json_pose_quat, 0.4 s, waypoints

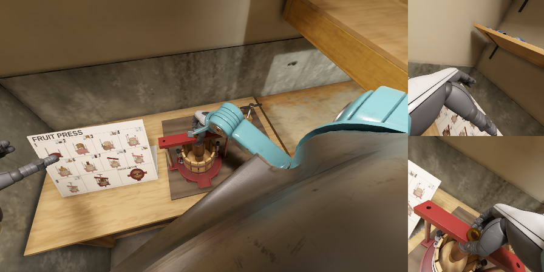R 380 -267 272, 11 20 -97, 89 -45 1, 32, tips 15 22 124, 21 68 126, 5 69 126. L 433 120 489, 55 -77 -32, -81 -59 1, 96, tips 15 12 123, 21 -106 124, 4 -106 125. Base. Head -39 55. Camera 72 -46 802, 44 -36 -82, -63 -77 0
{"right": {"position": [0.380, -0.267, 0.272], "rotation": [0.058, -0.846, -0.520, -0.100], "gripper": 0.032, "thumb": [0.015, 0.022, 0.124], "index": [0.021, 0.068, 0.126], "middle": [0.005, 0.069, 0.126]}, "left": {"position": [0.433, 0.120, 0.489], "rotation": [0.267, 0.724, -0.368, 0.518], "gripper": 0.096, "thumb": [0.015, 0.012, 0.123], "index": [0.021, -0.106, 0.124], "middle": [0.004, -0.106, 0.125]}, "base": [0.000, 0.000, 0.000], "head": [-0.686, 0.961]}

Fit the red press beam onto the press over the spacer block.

{"right": {"position": [0.380, -0.268, 0.264], "rotation": [0.063, -0.846, -0.519, -0.103], "gripper": 0.017, "thumb": [0.020, 0.054, 0.114], "index": [0.020, 0.047, 0.119], "middle": [0.004, 0.056, 0.121]}, "left": {"position": [0.433, 0.120, 0.490]}, "head": [-0.669, 0.957]}
